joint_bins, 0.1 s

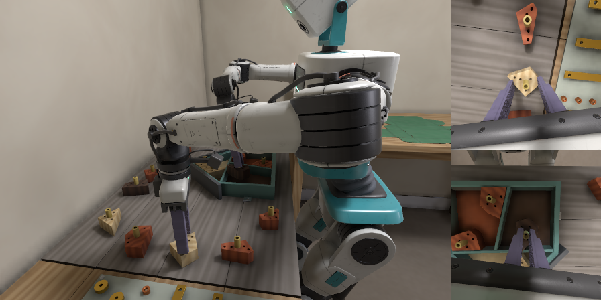R joints 93 10 -93 101 -77 85 -80, 331 33 82, -17 3 -98, 18 98 0, 13. L joints 112 70 -121 108 94 -78 48, 418 376 52, 0 0 -100, -23 97 0, 51. Torso joints 331. Base. Camera 235 804 452, 17 -91 -38, -99 -16 -4

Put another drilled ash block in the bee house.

126 128 126 127 126 127 127 1 128 128 128 128 128 128 128 43 128 128 128 128
